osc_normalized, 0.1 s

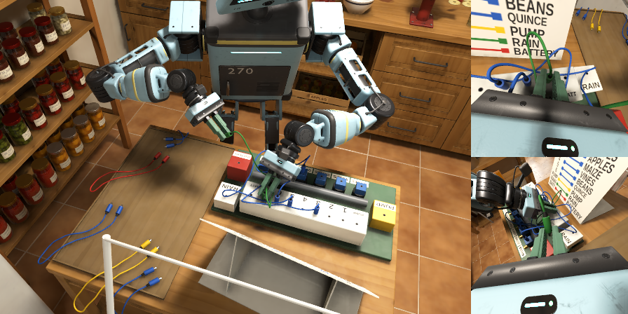R 479 -103 227, 58 63 -51, 74 -68 1, 13. L 612 18 108, 61 -48 -63, -62 -79 1, 13. Base. Camera 1311 -75 1023, -68 0 -73, 0 100 1

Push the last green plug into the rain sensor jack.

[0.000, 0.000, 0.000, 0.000, 0.000, 0.000, 1.00, 0.000, 0.000, 0.000, 0.000, 0.000, 0.000, 1.00, 0.000, 0.000, 0.000]
